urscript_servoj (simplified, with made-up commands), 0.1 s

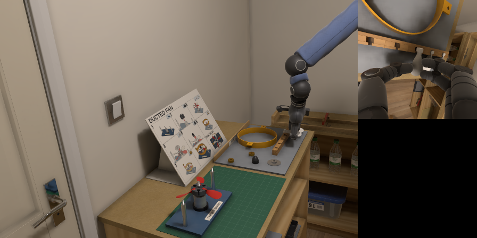R joints 87 77 -124 111 -61 -38 -152, 533 -685 50, 13 -40 -91, 4 -91 41, 15, tips 0 -21 159, 15 18 160, -15 17 160. Torso joints 922. Base. Camera 359 820 705, 42 -84 -35, -91 -41 -10
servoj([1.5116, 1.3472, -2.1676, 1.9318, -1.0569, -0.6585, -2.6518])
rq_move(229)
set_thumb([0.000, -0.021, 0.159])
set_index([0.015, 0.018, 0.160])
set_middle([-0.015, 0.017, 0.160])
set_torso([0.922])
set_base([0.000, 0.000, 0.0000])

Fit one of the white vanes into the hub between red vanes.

servoj([1.5361, 1.3644, -2.1469, 1.9558, -1.1132, -0.6496, -2.6273])
rq_move(254)
set_thumb([0.000, -0.018, 0.158])
set_index([0.015, 0.015, 0.159])
set_middle([-0.015, 0.014, 0.159])
set_base([0.000, 0.000, -0.0002])
